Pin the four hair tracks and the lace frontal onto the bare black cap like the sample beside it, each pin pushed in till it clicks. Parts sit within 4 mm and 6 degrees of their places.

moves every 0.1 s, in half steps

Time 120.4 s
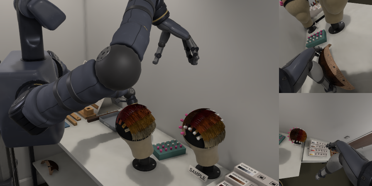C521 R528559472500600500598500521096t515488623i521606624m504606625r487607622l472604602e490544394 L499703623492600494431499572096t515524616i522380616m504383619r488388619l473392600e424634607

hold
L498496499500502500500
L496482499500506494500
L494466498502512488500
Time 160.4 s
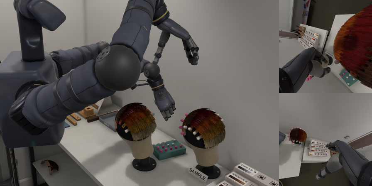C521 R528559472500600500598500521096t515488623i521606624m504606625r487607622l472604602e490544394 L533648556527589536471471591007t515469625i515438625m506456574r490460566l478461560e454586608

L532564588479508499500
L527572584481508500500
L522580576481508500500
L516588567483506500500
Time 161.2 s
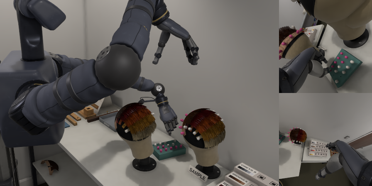C521 R528559472500600500598500521096t515488623i521606624m504606625r487607622l472604602e490544394 L541684583528596508480497598007t515469625i515438625m506456574r490460566l478461560e452611605

L500560511
L501538504498502499500
L499518502
hold
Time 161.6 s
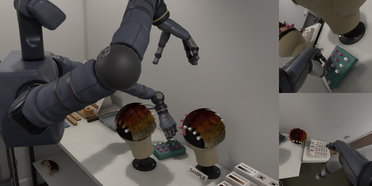C521 R528559472500600500598500521096t515488623i521606624m504606625r487607622l472604602e490544394 L541694585529596506481500598007t515469625i515438625m506456574r490460566l478461560e454617601

L500498500
hold
hold
hold
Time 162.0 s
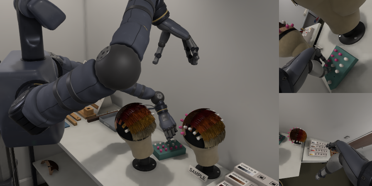C521 R528559472500600500598500521096t515488623i521606624m504606625r487607622l472604602e490544394 L541694585529596506481500598007t515469625i515438625m506456574r490460566l478461560e454617601

hold
hold
hold
L500510500
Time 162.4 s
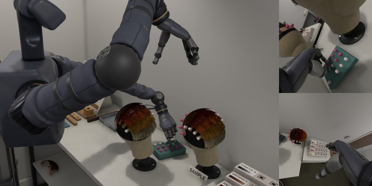C521 R528559472500600500598500521096t515488623i521606624m504606625r487607622l472604602e490544394 L541694585529596506481500598007t515469625i515438625m506456574r490460566l478461560e454617601

L500520500
L500526500
L501528498
L501524498
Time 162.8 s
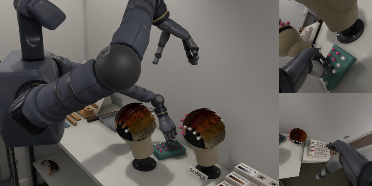C521 R528559472500600500598500521096t515488623i521606624m504606625r487607622l472604602e490544394 L542699585529596506481500598007t515469625i515438625m506456574r490460566l478461560e456620598

L500518500
L500508500
hold
hold
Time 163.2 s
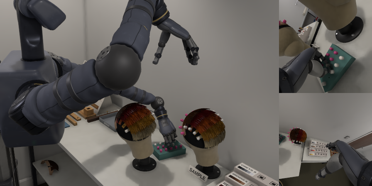C521 R528559472500600500598500521096t515488623i521606624m504606625r487607622l472604602e490544394 L542701585529596506481500598007t515469625i515438625m506456574r490460566l478461560e456622597

Lt500494500i501504500
hold
Lt500494499i501504500
Lt500498499i500501499
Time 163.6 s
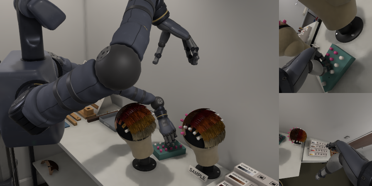C521 R528559472500600500598500521096t515488623i521606624m504606625r487607622l472604602e490544394 L542701585529596506481500598001t515465625i516440626m506456574r490460566l478461560e456622597

Lt500493498i500507498m500500499r500500499l501500499
Lt501488496i501512496m500500497r500500497l501500497
Lt501485495i502514495
Lt502486495m500500497r500500497l501500497
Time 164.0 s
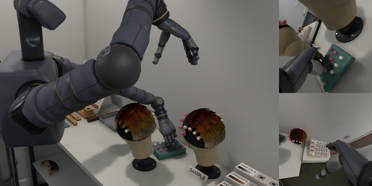C521 R528559472500600500598500521096t515488623i521606624m504606625r487607622l472604602e490544394 L542701585529596506481500598000t515463624i516442625m506456572r490460564l479461557e456622597

L500494500t502486495m500500497r500500497l501500498
L500482500m500500497l500500498
L500468500m500500497r500500497l500500498
L500456500
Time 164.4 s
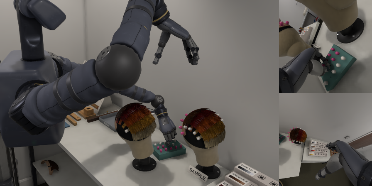C521 R528559472500600500598500521096t515488623i521606624m504606625r487607622l472604602e490544394 L542698585529596506481500598000t515463624i516442625m506456569r490460561l479460555e455620599

L499442497498498506500m500500497r500499497l500499498e494462523
L500428494498494512500
L501414485498492518500m500500497r500499498l500499498
L494404475498490525500
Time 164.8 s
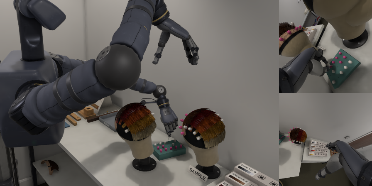C521 R528559472500600500598500521096t515488623i521606624m504606625r487607622l472604602e490544394 L541683583521598506478499598000t515463624i516442625m506456566r490459558l478459552e455611603

L490398469497490526500m500500497r500499499l500499499
L486400463496490528500e511442506
L480402461498490529500e514442503
L479404458497488531500m500499499r499499499e513448498
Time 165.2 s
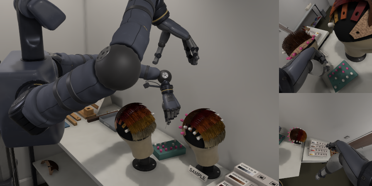C521 R528559472500600500598500521096t515488623i521606624m504606625r487607622l472604602e490544394 L538664577503600505472496596000t515463624i516442625m506456563r490459557l478458551e457599605

L477408458496488530500e512452496
L473410456495488532500e515454493
L469412455496488535500
L468420454496488535500
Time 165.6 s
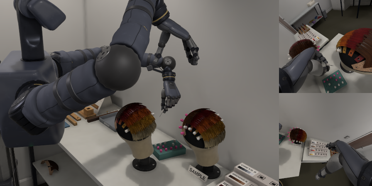C521 R528559472500600500598500521096t515488623i521606624m504606625r487607622l472604602e490544394 L530642566477597502464490593000t515463624i516442625m506455562r490458556l478458551e459589604

L467436461497488533500
L468458470497490531500
L476478479498492525500
L485496488498494516500
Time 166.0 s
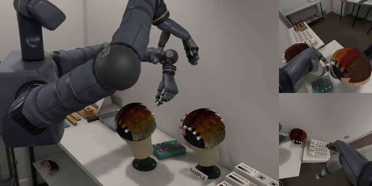C521 R528559472500600500598500521096t515488623i521606624m504606625r487607622l472604602e490544394 L523631559456590497460483590000t515463624i516442625m506455562r490458556l478458551e461585602

L491504497499498508500
hold
L498500499
hold
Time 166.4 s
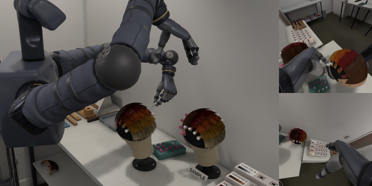C521 R528559472500600500598500521096t515488623i521606624m504606625r487607622l472604602e490544394 L522632559453588497460482590000t515463624i516442625m506455562r490458556l478458551e461585602

hold
hold
hold
hold
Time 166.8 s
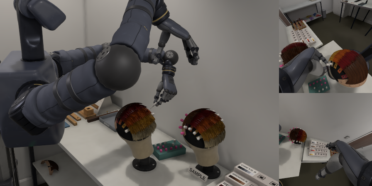C521 R528559472500600500598500521096t515488623i521606624m504606625r487607622l472604602e490544394 L522632559453588497460482590000t515463624i516442625m506455562r490458556l478458551e461585602

hold
hold
hold
L496504501500498500500
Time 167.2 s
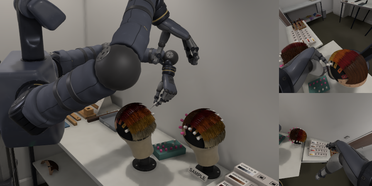C521 R528559472500600500598500521096t515488623i521606624m504606625r487607622l472604602e490544394 L522632559453588497460482590000t515463624i516442625m506455562r490458556l478458551e461585602

L494506500
L491506501
L492506499498500499500
L494508498
